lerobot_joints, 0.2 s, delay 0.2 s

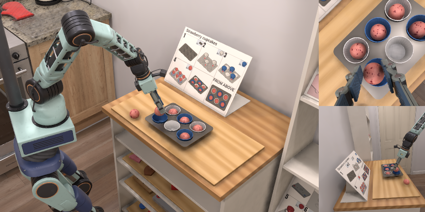R joints 63 33 66 130 -76 33 -107, 490 -69 111, 38 -9 -92, -25 -97 -1, 41. Torso joints 390. Camera -115 -1353 1180, 34 72 -60, 90 -43 -1
{"j1.pos": 63.0, "j2.pos": 32.9, "j3.pos": 65.9, "j4.pos": 129.8, "j5.pos": -76.1, "j6.pos": 33.1, "j7.pos": -106.9, "grip.pos": 30, "t1.pos": 390.1}

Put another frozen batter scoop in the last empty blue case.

{"j1.pos": 63.2, "j2.pos": 33.1, "j3.pos": 64.8, "j4.pos": 130.1, "j5.pos": -77.2, "j6.pos": 32.6, "j7.pos": -106.8, "grip.pos": 27, "t1.pos": 390.1}
